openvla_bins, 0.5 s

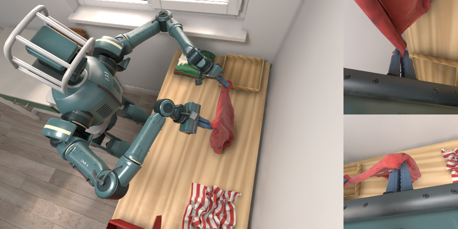R 149 44 772, 84 32 43, -20 93 -30, 3. L 261 -144 952, 76 53 38, -30 -23 93, 4. Base. Camera 1045, -14 -42 -89

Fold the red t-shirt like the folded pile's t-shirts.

90 130 189 136 106 139 4 97 129 175 133 111 139 6 128 128 128
